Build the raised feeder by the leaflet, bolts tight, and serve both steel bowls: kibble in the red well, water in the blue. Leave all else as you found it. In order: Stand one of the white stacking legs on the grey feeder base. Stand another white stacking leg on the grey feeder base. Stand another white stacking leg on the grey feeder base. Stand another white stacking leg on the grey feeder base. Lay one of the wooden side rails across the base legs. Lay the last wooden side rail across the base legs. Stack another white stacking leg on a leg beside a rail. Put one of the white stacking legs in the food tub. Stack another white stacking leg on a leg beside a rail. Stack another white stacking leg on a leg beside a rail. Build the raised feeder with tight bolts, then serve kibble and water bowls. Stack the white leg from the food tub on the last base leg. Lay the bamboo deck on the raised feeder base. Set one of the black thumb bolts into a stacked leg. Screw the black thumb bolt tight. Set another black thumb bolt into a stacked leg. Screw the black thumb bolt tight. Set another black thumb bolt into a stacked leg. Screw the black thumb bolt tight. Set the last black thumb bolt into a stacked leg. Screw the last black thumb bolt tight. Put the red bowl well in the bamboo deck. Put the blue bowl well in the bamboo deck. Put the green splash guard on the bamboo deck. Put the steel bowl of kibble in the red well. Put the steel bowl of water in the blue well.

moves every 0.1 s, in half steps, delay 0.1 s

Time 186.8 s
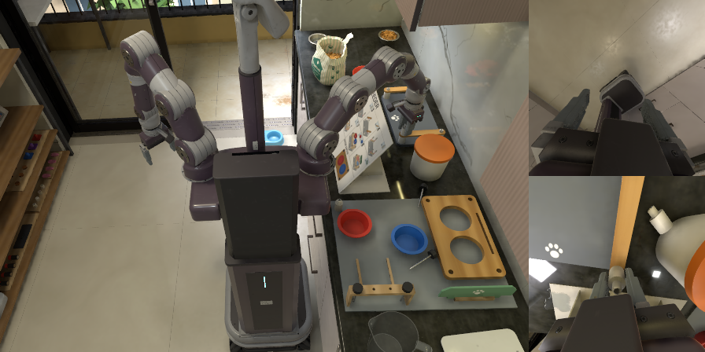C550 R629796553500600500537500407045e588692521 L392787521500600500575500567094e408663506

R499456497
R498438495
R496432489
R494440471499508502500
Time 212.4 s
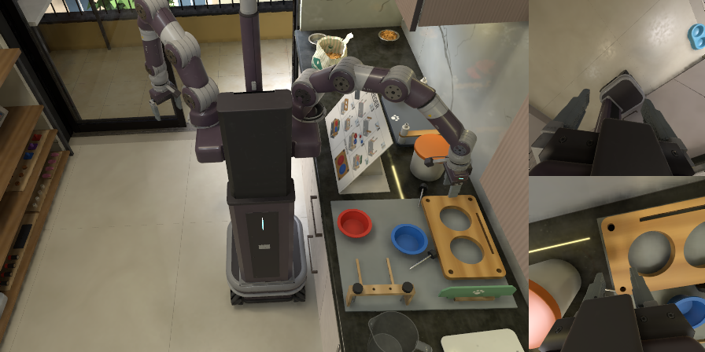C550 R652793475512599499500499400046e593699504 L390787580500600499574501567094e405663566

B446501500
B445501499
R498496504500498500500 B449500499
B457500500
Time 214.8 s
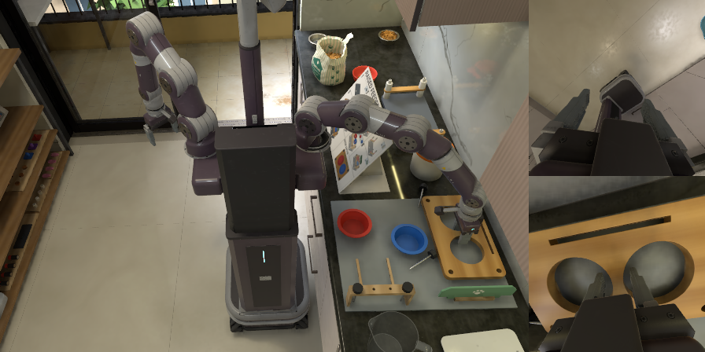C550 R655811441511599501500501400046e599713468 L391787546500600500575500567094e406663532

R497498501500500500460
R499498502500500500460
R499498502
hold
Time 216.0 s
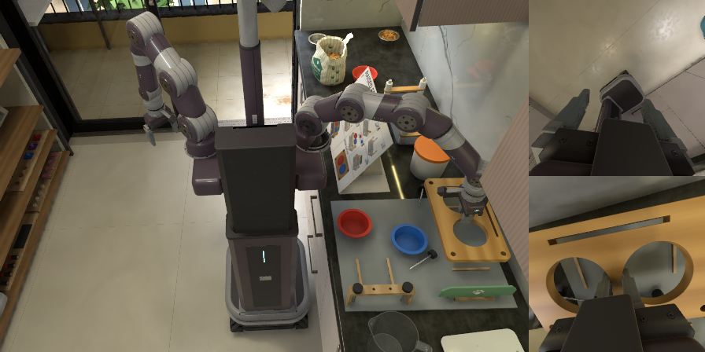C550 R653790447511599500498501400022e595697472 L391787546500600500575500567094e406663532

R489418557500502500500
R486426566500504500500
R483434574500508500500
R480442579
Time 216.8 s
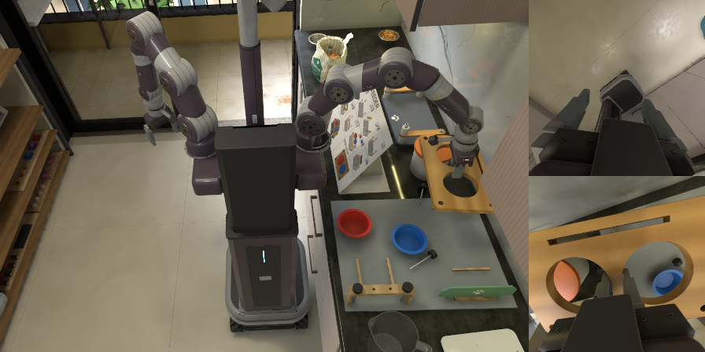C550 R646765475511599499491500400022e583673490 L391787546499600500575500567094e406663532

R481452582
R483458567502500501500
R488466548
R494478526
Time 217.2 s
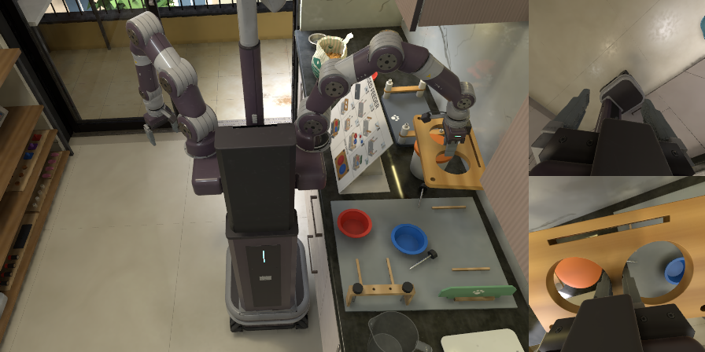C550 R643757491510599498490500400022e577666499 L391787546499600500575500567094e406663532

hold
hold
hold
hold
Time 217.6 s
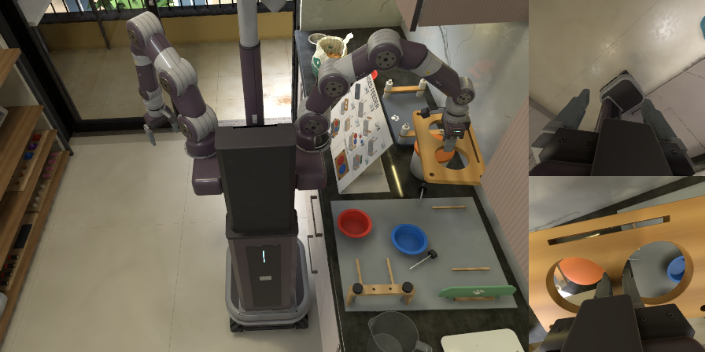C550 R643756493510599499490500400022e576665500 L391787546500600500575500567094e406663532

hold
R496494500
hold
hold
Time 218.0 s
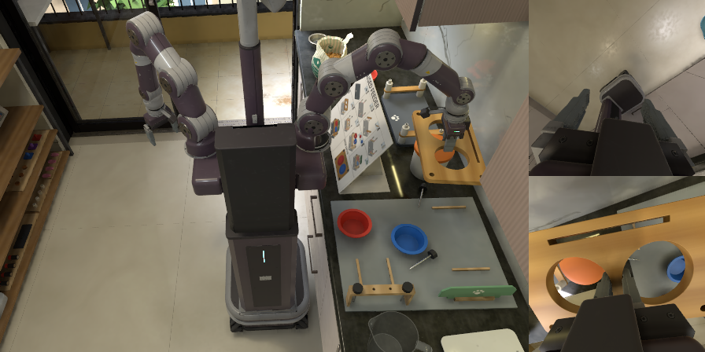C550 R642756493511599499490500400022e576665500 L391787546500600500575500567094e406663532

hold
R498498499 L498504499
R498512499e498514499 L498516499e500516500
R497528501e498532499 L497534501e500534500
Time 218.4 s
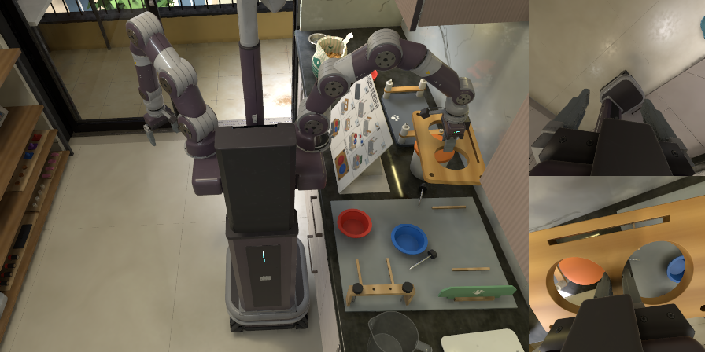C550 R642756492511599499490500400022e576665500 L391787546499600500575500567094e406663532

R497542501e498544499 L497548501e498546504
R497546501e500544500 L497552501e496550505
R497544501e500544500 L498550499e496548503
R497540501e498542499 L498544499e500544500
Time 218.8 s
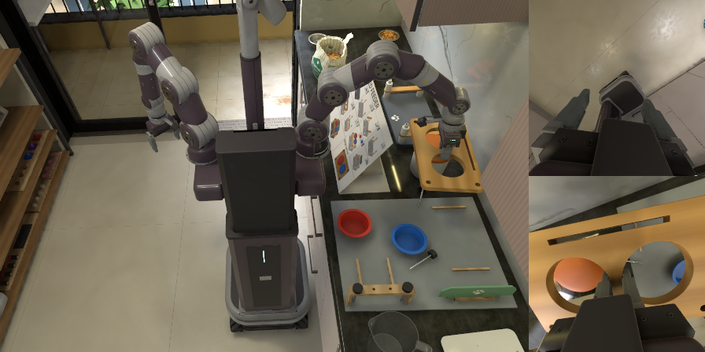C550 R642767493511599499490500400022e576673500 L391798546500600500575500567094e405672533

R498534499e496540500 L498538499e504538497
R498522499e494534499 L500528500e509530491
hold
hold
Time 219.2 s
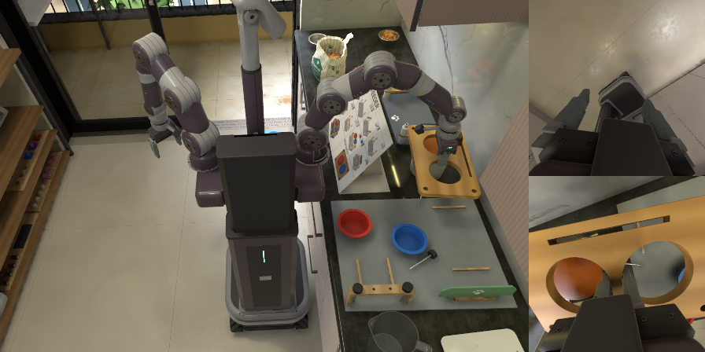C550 R642774493511599499490500400022e576682500 L391805546500600500575500567094e406680532

L497500501
hold
hold
B502500500
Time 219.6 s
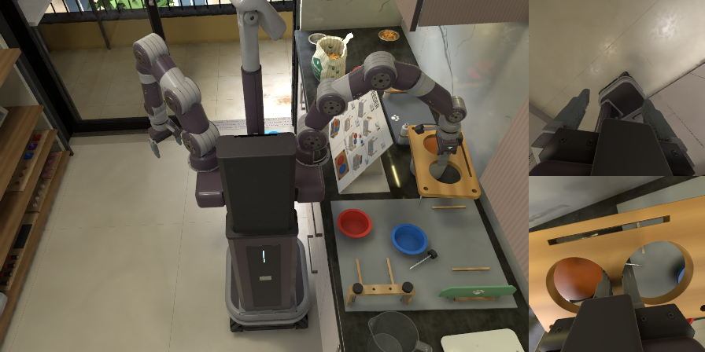C550 R642773493511599499490500400022e576682500 L391804546500600500575500567094e406680532

B510500500
B524500500
R497496507 B538500500
B550500500
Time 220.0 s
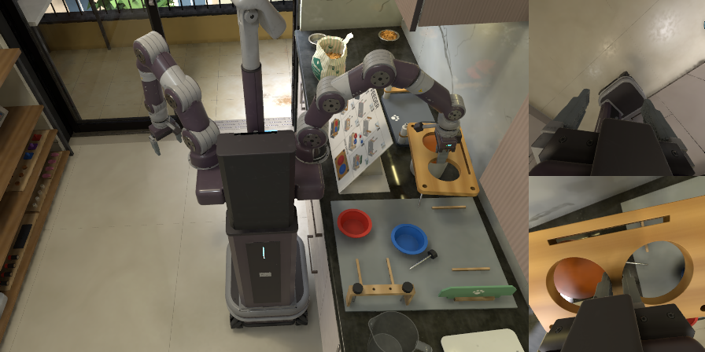C550 R642773498511599500490501400022e576682505 L391804551500600501574500567094e406680536

B558500500
B560500500
B556500500
B549500500
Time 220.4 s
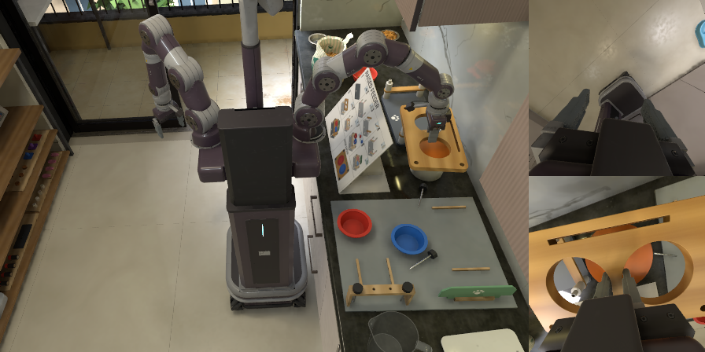C550 R641774524511599499490500400022e575682528 L390805577500600500575500567094e405680560

B539500500
B526500500
hold
hold
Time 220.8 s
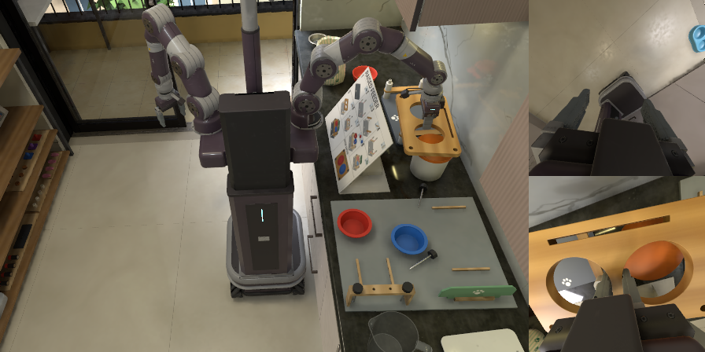C550 R641774539511599498490499400022e574682544 L389805592500600500575501567094e405680576

hold
hold
hold
hold
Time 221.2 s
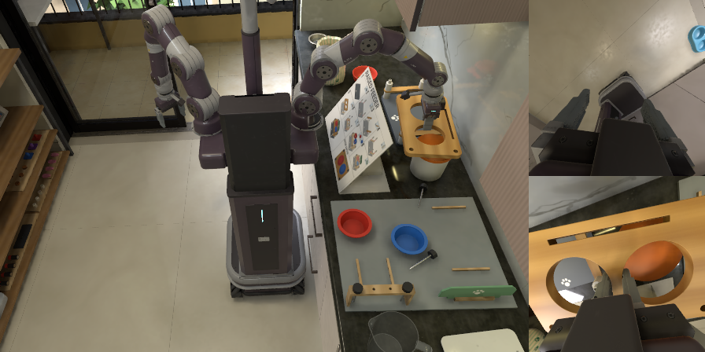C550 R641774537511599499490500400022e574682545 L389804590500600500575500567094e405680577

hold
hold
R497494501
R494492517
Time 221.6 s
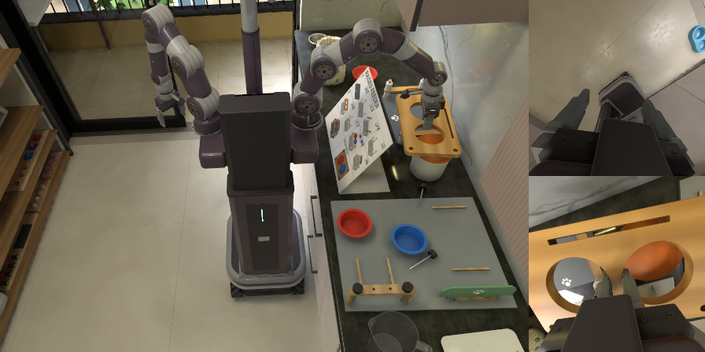C550 R641774537511599499490500400022e574682545 L389804591500600500575500567094e405680577

R489490537500498500500
R485486559500496500500
R482484575500494500500
R480484584502494501500
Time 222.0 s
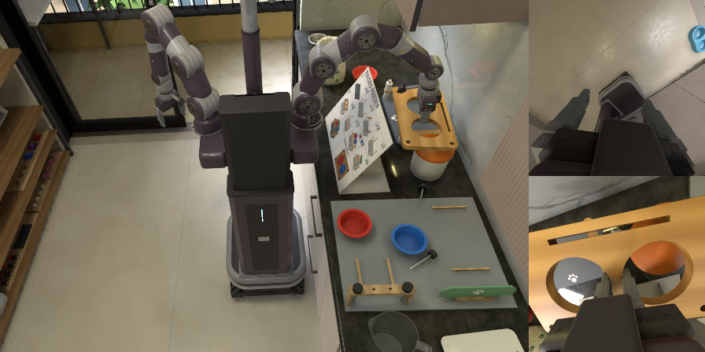C550 R639772546511599499492500400022e573681548 L389804591499600500575500567094e405680577

R480482584502492501500
R480482584502492501500
R480482584503492499500
R480484584503494499500
